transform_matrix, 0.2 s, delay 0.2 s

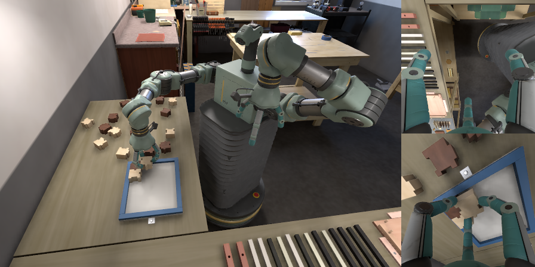R 606 24 65, 2 -1 -100, 2 100 -1, 47, tips 0 -32 147, 26 15 147, -28 16 146. L 317 312 291, 0 0 -100, 0 -100 0, 142, tips 0 82 147, 71 -41 147, -71 -41 147. Base. Camera 800 612 703, -48 -59 -64, -79 62 3
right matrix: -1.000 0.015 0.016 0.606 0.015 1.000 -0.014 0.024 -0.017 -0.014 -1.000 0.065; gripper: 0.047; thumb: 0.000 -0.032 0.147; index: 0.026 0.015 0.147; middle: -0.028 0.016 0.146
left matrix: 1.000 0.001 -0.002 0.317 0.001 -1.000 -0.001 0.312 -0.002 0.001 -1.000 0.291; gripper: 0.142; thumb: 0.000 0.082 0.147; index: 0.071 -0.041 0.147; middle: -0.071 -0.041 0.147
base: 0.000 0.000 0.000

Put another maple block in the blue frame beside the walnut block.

right matrix: -1.000 0.016 0.008 0.605 0.016 1.000 -0.007 0.023 -0.008 -0.007 -1.000 0.048; gripper: 0.033; thumb: 0.000 -0.020 0.143; index: 0.016 0.008 0.143; middle: -0.015 0.005 0.141
left matrix: 1.000 0.001 -0.001 0.318 0.001 -1.000 0.000 0.312 -0.001 0.000 -1.000 0.290
